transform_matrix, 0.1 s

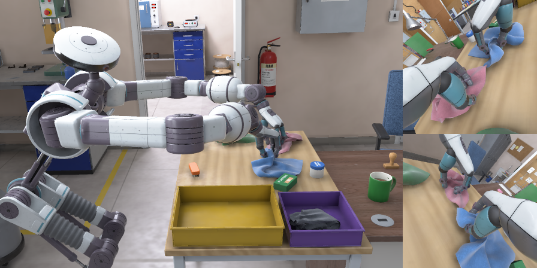R 862 71 29, 8 4 -100, 87 49 9, 3, tips 22 47 152, 30 75 153, 5 66 155. L 904 235 21, 3 0 -100, -70 72 -2, 27, tips 23 -35 152, 30 -84 154, 6 -82 152. Base. Camera 621 -1490 757, -3 93 -37, 100 2 -3
right matrix: -0.487 0.869 0.084 0.862 0.873 0.485 0.038 0.071 -0.008 0.092 -0.996 0.029; gripper: 0.003; thumb: 0.022 0.047 0.152; index: 0.030 0.075 0.153; middle: 0.005 0.066 0.155
left matrix: -0.715 -0.699 0.026 0.904 -0.699 0.715 -0.005 0.235 -0.016 -0.022 -1.000 0.021; gripper: 0.027; thumb: 0.023 -0.035 0.152; index: 0.030 -0.084 0.154; middle: 0.006 -0.082 0.152
base: 0.000 0.000 0.000

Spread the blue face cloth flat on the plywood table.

right matrix: -0.486 0.870 0.078 0.863 0.874 0.485 0.036 0.068 -0.006 0.086 -0.996 0.028; gripper: 0.000; thumb: 0.024 0.072 0.142; index: 0.030 0.064 0.149; middle: 0.007 0.054 0.149
left matrix: -0.714 -0.700 0.002 0.905 -0.700 0.714 0.005 0.240 -0.005 0.002 -1.000 -0.006; gripper: 0.032; thumb: 0.021 -0.033 0.153; index: 0.030 -0.086 0.154; middle: 0.006 -0.084 0.154
